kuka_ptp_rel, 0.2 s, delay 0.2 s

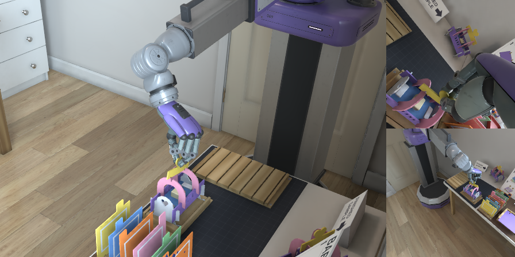R joints 4 79 204 39 -76 -113, 740 67 869, 23 0 -97, -11 99 -3, 1, tips 15 38 122, 24 55 121, 7 54 123, -8 31 75, -18 31 68. Torso joints 705. Camera 1427 553 1494, -70 -47 -54, -58 81 5

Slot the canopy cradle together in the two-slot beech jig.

PTP_REL {A1 0.01, A2 -0.08, A3 -1.9, A4 0.01, A5 0.06, A6 -0.06}
GRIP(0.0)
